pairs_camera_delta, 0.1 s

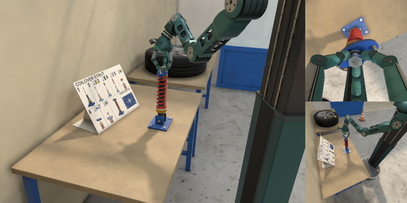R 55 -183 1401, -2 91 42, 97 -9 23, 27, tips 0 -23 153, 17 10 153, -19 11 154. Base. Camera 1450, 2 -91 -41

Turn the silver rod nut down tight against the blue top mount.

position x=-1 y=+0 z=+0 rotation rx=-0.4 ry=-5.2 rz=-1.8 grip=-15 thumb thumb_x=+0 thumb_y=+2 thumb_z=-1 index index_x=-4 index_y=-2 index_z=-2 middle middle_x=+4 middle_y=-2 middle_z=-2 | base forward=+0 left=+0 turn_left=+0.0
